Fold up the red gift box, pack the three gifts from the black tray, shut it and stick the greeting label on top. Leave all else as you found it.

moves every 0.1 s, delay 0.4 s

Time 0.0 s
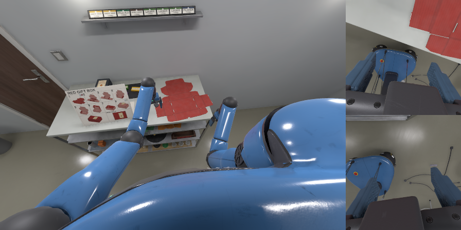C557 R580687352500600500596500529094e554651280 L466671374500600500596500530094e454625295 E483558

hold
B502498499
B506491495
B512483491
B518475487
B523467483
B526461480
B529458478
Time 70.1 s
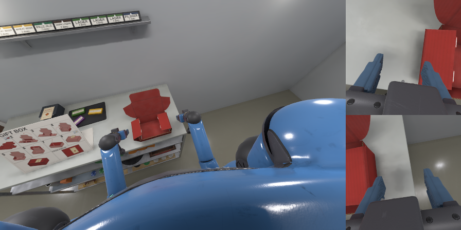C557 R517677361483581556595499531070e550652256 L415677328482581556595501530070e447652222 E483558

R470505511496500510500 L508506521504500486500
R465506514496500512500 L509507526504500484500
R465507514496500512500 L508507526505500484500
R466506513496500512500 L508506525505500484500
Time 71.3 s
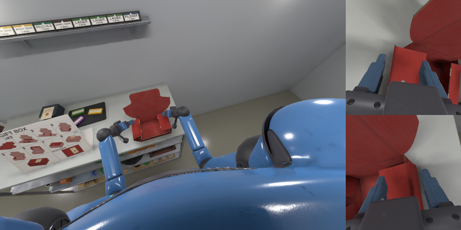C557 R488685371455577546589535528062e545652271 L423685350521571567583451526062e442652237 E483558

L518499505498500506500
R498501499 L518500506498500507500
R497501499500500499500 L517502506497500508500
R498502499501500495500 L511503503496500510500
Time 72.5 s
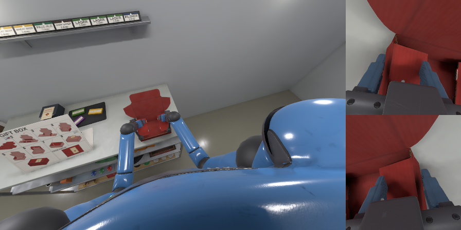C557 R482693370469580551594517530063e542652272 L437692356497579561593480530063e444652241 E483558

R509519501 L486538491
R513522500 L483544486
R516526498 L480549482491499506500
R496502505499500498500 L498504506498500500500
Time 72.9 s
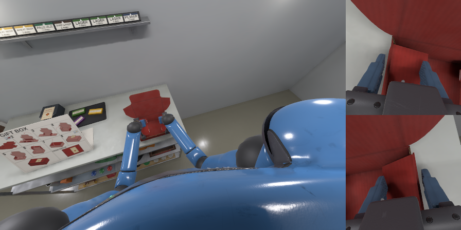C557 R482697370481581555595501530063e539652275 L438692357485579559595495530064e444652244 E483558

L499503506496500502497
hold
hold
hold
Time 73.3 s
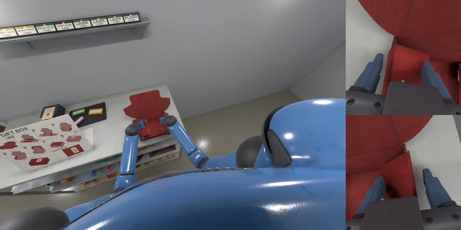C557 R483699371477579557595506530066e541652273 L437693357490576565595488529067e443652241 E483558

hold
hold
hold
hold
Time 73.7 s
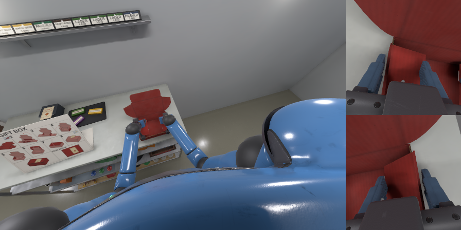C557 R483698370479580556595503530063e542652272 L438692357489577563595490529067e445652240 E483558

hold
R504505500499500499500 L498502499500500495500
R507508500499500498500 L497501498500500490500
R508509499 L497500497500500488500
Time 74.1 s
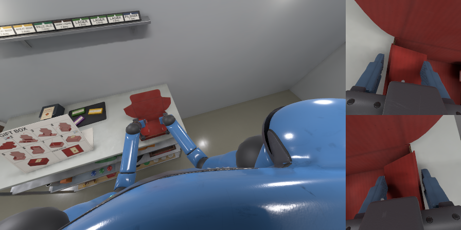C557 R483698370480580556595502530063e541652272 L438692357488577562595491529067e445652241 E483558

R510511498499500497500 L497499496500500488500
R511513497498500497500 L498498497500500488500
R512515497498500497500 L499498498500500489500
R513518497498500496500 L499499500500500493500
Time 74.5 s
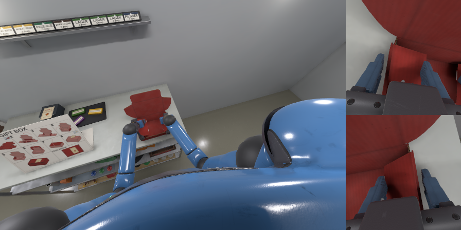C557 R484699370480580556595502530063e542652272 L437692356496578563594482529067e445652240 E483558

R512518498498500495500 L500500501
R510516498
hold
hold
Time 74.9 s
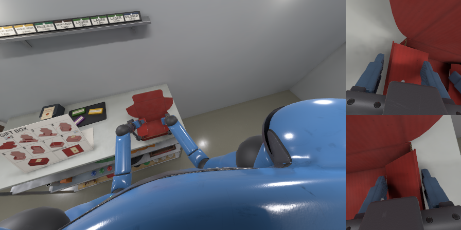C557 R487701370480580556595502530063e543652271 L436692355509577563590466529067e444652240 E483558

hold
hold
hold
L501501503
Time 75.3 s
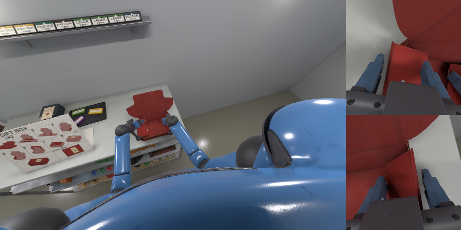C557 R488701370480580556595502530064e544652271 L437692355510577563589465529067e444652240 E483558

L501502504
L501502504
hold
L501501502
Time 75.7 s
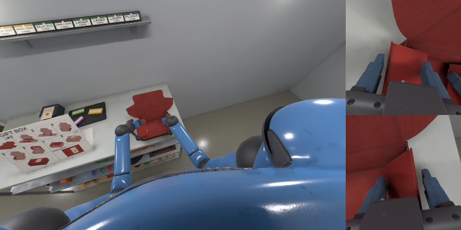C557 R488702370481580556595502530064e543652271 L436692355510577563589465529067e444652240 E483558

R506512497
hold
hold
hold
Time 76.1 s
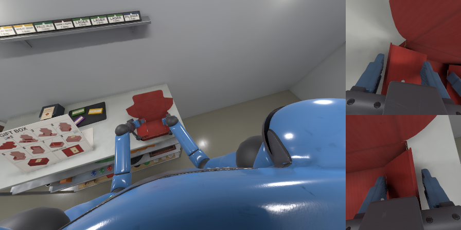C557 R488702370481580556595501530064e543652271 L436692356510577563589465529067e444652240 E483558

hold
hold
hold
hold
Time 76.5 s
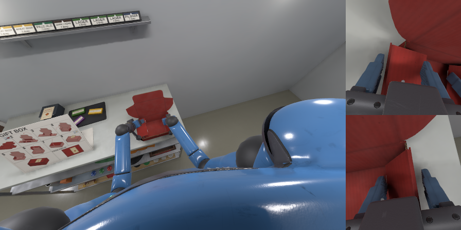C557 R489702370482581556595501530063e543652270 L437692355510577563589465529067e444652240 E483558

hold
R504509497498499497500
hold
hold
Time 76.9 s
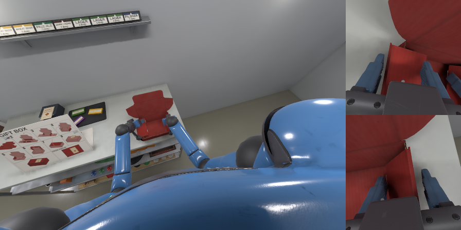C557 R489703370482581556595500530063e543652270 L437692355510577563589465529067e444652240 E483558

hold
hold
hold
hold
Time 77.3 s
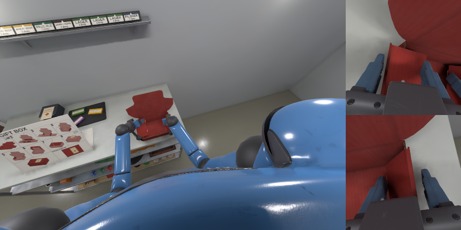C557 R489703370482581556595500530063e543652270 L437692355510577563589465529067e444652240 E483558

hold
hold
hold
hold
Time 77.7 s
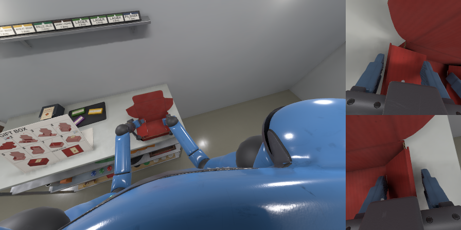C557 R489703370483581556595500530062e543652270 L436692355510577563589465529067e444652240 E483558

hold
hold
R503505495498500498460
R505504494498500498460
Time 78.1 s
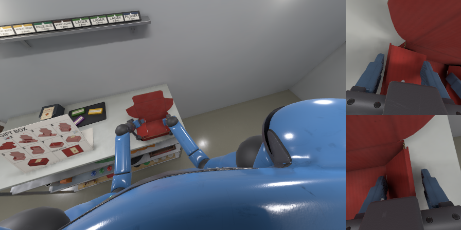C557 R489704370483581556595499530062e543652270 L436692355510577563589465529067e444652240 E483558

R505504495499500499460
R505503496499500500460
R503502498498500502490
R502503499498500504490
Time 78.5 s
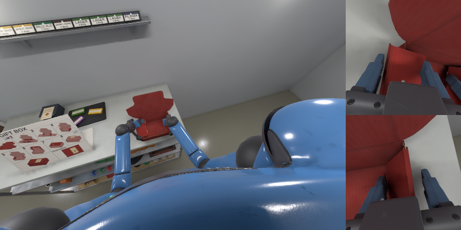C557 R490704369484582555595499530062e543652270 L436692355510577563589465529067e444652240 E483558

R501503499498500505490
R502503500498500505490
R502503500498500503490
R501502499499500500500
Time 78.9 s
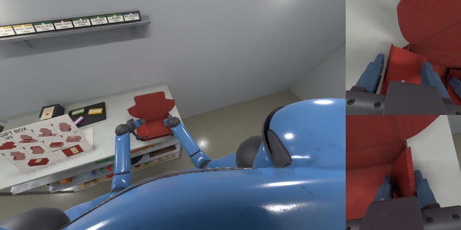C557 R491704367480582554595504530039e544652268 L436692355510577563589465529067e443652240 E483558

R500502499500500497490
R500502499501500494490
R500502500501500492490
R500502500502500492490
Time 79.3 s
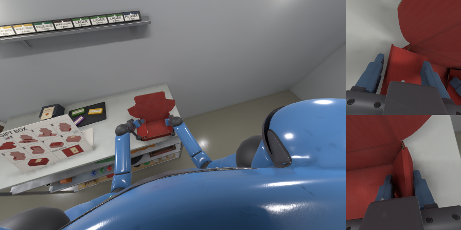C557 R491704367475581552595510529035e545653267 L437692355510577563589465529067e444652240 E483558

R500502500502500494490
R501501500501500496490
hold
hold
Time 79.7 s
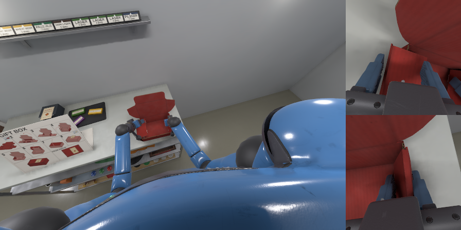C557 R491704367481582554596503529032e544652268 L436692355510577563589465529067e443652240 E483558

R500501500
L499498500500500500513
R500501500500499498490 L494483497
L490466494499501501500
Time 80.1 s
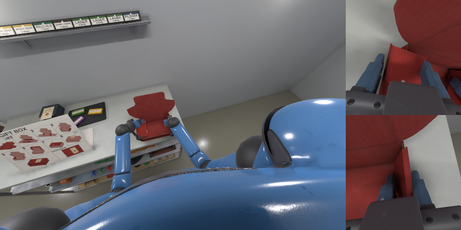C557 R491704367483582554596500529030e544652268 L436692355510577563589465529067e443652240 E483558

R500501500501500498490 L500467494496512506500
R500501500501500498490 L513479497492526512500
R501501500500500498490 L518491499490534515500
R501501501500500498490 L519499498489537515500
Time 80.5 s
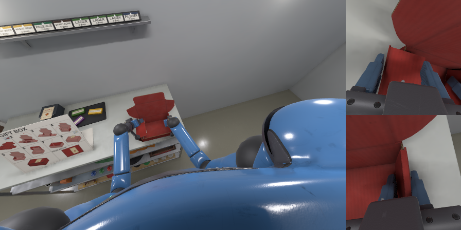C557 R491704367483582554596500530027e544652268 L435687354510577563589466529072e443652239 E483558

R501501501500500498490 L519502497489538515500
R500501500500500498490 L518502496490538515500
R500500500501500498490 L517502495490538515500
R500500500501499498490 L517502496490538515500
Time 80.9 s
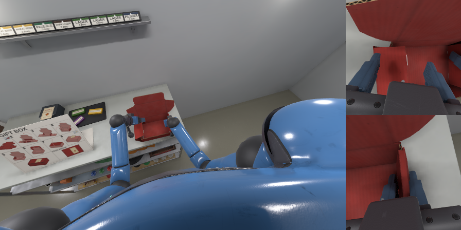C557 R491705367483582554596500529022e544652268 L440679353517586547599484493080e442651248 E483558

R500500500500499498491 L516502497490537515500
R501500500500500498492 L515503496490537514500
R501500500501500499493 L514512495490535513500
R500500500501500499493 L512522495490531511500
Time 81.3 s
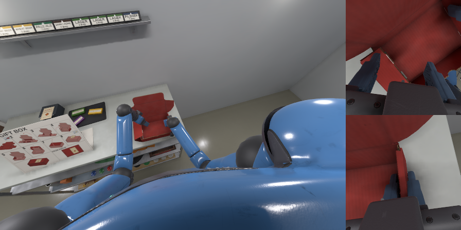C557 R491705367483582554596500529016e544652268 L448680351516596522580501440080e443648260 E483558

R500500500500500499494 L508517496494519507500
hold
L500500500500501500500
hold
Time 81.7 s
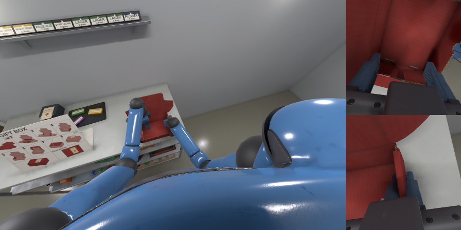C557 R492705367484582554596499529013e544652268 L454684349502600502536501407080e447644269 E483558

hold
hold
hold
hold
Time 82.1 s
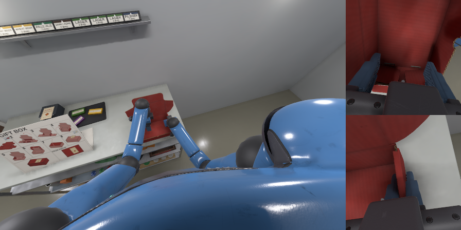C557 R491705367484582554596499529013e544652268 L456687348498600498525499403080e449643271 E483558

hold
L499499498
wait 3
R500503500501500499506
R501507500
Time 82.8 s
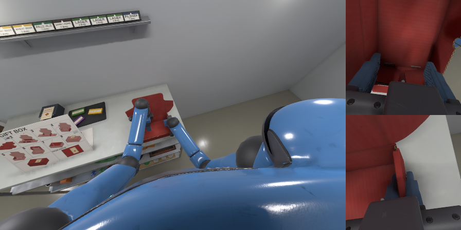C557 R491705367484582554596499529013e544652268 L456687348498600498525499403080e449643271 E483558

R501511500502500497500
R502514500502500496500
R502517500501500497506
R502518500500500497500
R502517500500500498506
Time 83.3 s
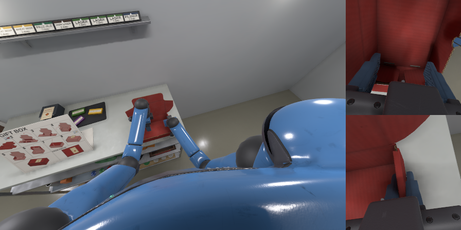C557 R491705368485582555596498529013e544652269 L455687348498600498525499403080e449643271 E483558

hold
R502516500501500498500
hold
hold
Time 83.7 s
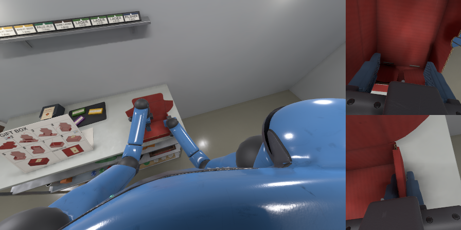C557 R491706368486582556595496530014e543652270 L455687348498600498525499403080e449643272 E483558

L495506497500498499492
L489512493501496499500
L484511492501497499500
L482505494501498499500
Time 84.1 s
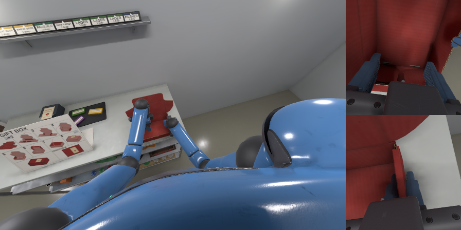C557 R491706368486582555595496530014e543652270 L455687348498600498525499403080e449643272 E483558

L481503495
L479502496
L479501496
L480502496
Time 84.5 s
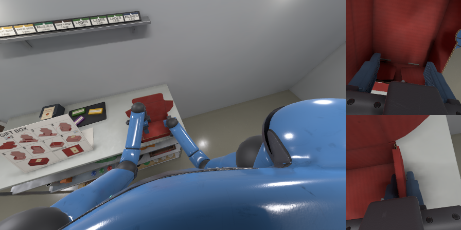C557 R491706368486582555595496530014e543652270 L450690345499600500529500404077e447645268 E483558

L483506497
L487510499
L493508500
hold
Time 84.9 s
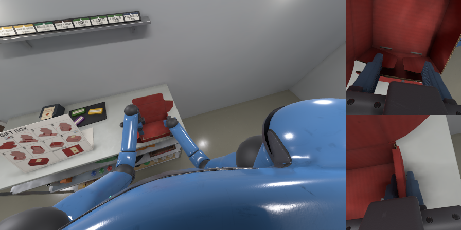C557 R491706368487582555595496530014e543652270 L442690342500600500530501404072e444647264 E483558

hold
L500504503499500500482
L501505503
L501506503
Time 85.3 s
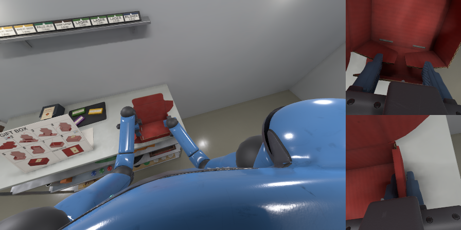C557 R491706368487582555595496529014e543652270 L437693341500600500529500404072e443647262 E483558

L502507503
L502508503
L502508503
hold
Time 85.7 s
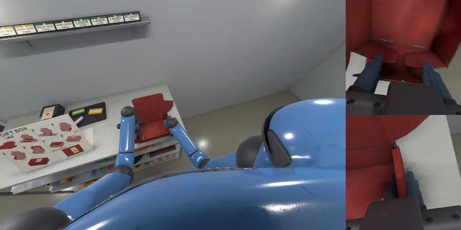C557 R491706369487582555595496529014e543652271 L437693341499600500530500404071e443647263 E483558

R501513501
hold
hold
R502513501503500496510
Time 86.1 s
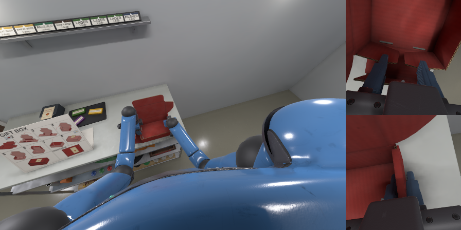C557 R491707368486583555595496530014e543652271 L438693341499600500530500404054e443647263 E483558

R502513501504500494507
R503513501504500493500
R503514501504501493500
hold
R501513501
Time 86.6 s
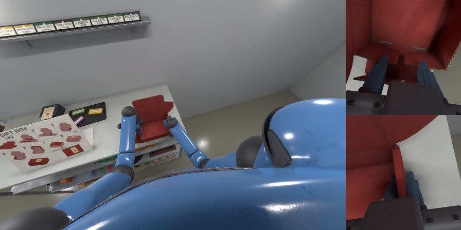C557 R491707368488582555595494530015e543652271 L438693341499600500530500404053e443647263 E483558

hold
hold
R500511501 L500494502500500500509
R500509500 L501482502
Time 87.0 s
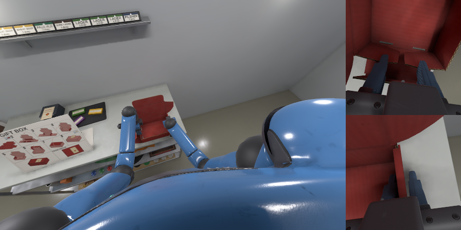C557 R492707369493582556594488531021e542652271 L438693341499600500530500404053e443647263 E483558

R500508500503502499500 L502478503
L502480502
L501480502
L500481502501498498500
L497488505507488491500
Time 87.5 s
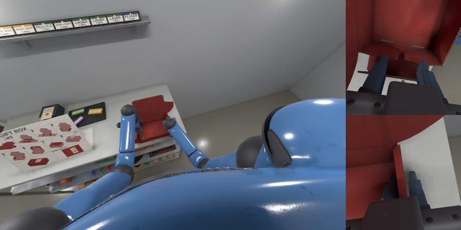C557 R492707368493583556594487531021e542652270 L439688341499600500530500404055e443647263 E483558

L493494508513476484500
L492498505513468481500
L492502501510465480500
L492504502507464481500
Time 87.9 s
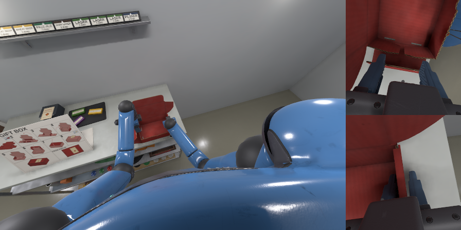C557 R492707368493582556594487531021e542652270 L439679342502600503533502406062e443646265 E483558

L491504505506463482500
L489503507505463482500
L487502508504463482500
L485499508505464481500
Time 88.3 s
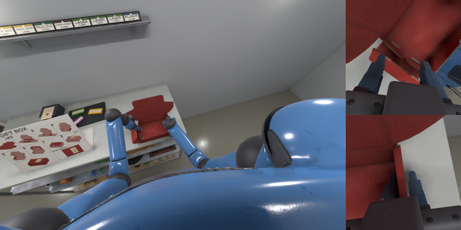C557 R492707368493582556594487531021e542652270 L436679343522594527575501434062e440649255 E483558

L483498507506465480500
L483505506506467479500
L485511505505471481500
L491509503503483488500
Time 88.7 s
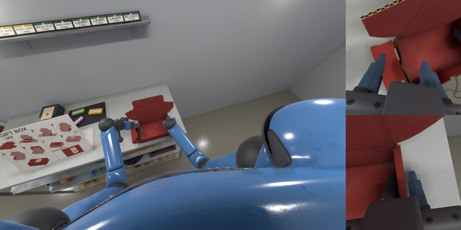C557 R492707368493582556594487530021e542652270 L431679346526584548597479484062e440651246 E483558

L496504501
L499502501500499500500
hold
hold
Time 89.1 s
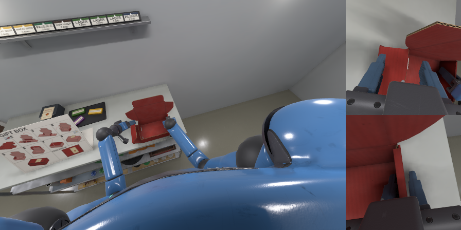C557 R492707368493582556594487530021e542652270 L425681347522572566584452524062e442652237 E483558

hold
hold
L499501502
L498502503
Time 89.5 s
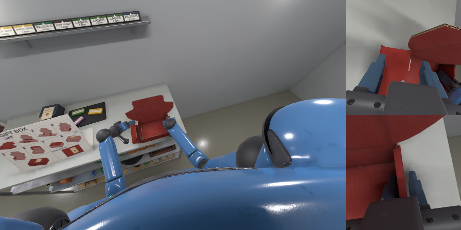C557 R492707368493582556594487530021e542652270 L425682347522571567583451526062e443653236 E483558

hold
L499501501
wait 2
R501510500 L498500500500500499532
R501511500 L496502499
R501512500 L497513500
L499525501
